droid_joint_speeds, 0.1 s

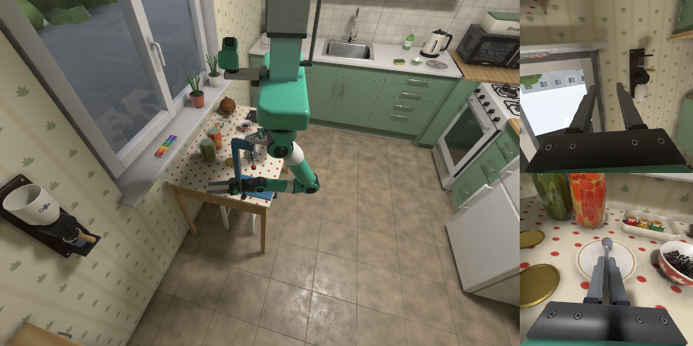R joints 88 6 59 -112 80 -114, 229 -453 41, 91 4 -41, 4 -100 0, 8. L joints 6 -38 136 5 -14 -5, 318 228 285, 99 8 -10, -8 100 0, 38. Torso joints 324. Base. Camera 24 903 1174, 5 -66 -75, -100 -7 0

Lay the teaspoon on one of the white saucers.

[0.00, 0.05, -0.13, 0.01, -0.03, -0.08, 1.00, -0.01, 0.00, 0.00, -0.03, 0.00, 0.03, 0.53, 0.000, 0.000, 0.000, 0.00]
